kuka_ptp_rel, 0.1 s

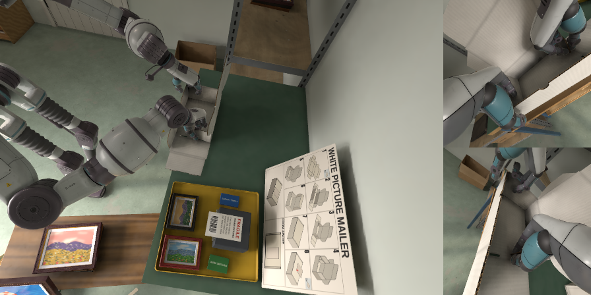R joints 69 30 -53 99 50 -68 -19, 746 -25 872, 22 -15 -96, 41 91 -4, 0, tips 20 40 153, 26 57 151, 8 58 77. L joints 56 36 -44 121 13 -98 44, 667 169 909, 5 23 -97, -100 -1 -6, 34, tips 22 -21 153, 21 -96 155, 9 -55 93. Torso joints 480. Base. Camera 818 -557 1692, 4 51 -86, 98 13 12

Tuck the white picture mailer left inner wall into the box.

R: PTP_REL {A1 0.01, A2 0.03, A3 0.02, A4 0.09, A5 -0.02, A6 -0.04, A7 0.04}
L: PTP_REL {A1 0.02, A2 0.01, A3 0.01, A4 0.08, A5 -0.01, A6 -0.06, A7 0.01}
L: GRIP(32.8)
L: SET_index({index_x 0.0, index_y 1.5, index_z -0.8})
